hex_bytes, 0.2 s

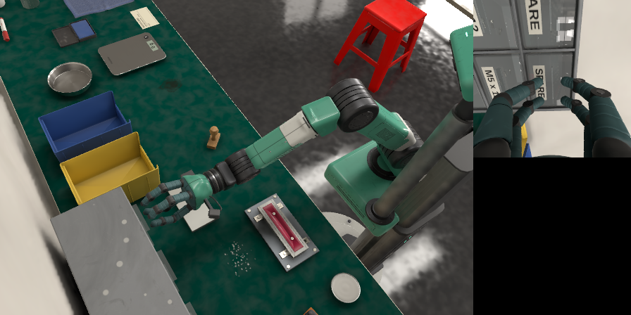R -134 845 397, -84 0 -54, 0 -100 0, 28, tips 18 -21 147, 18 22 147, -18 22 147, -18 -22 147. Camera 1096, 6 83 55, 100 -7 0

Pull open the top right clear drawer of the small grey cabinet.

8017FC882800800800DA48008388008007CE8008007CE800800832800
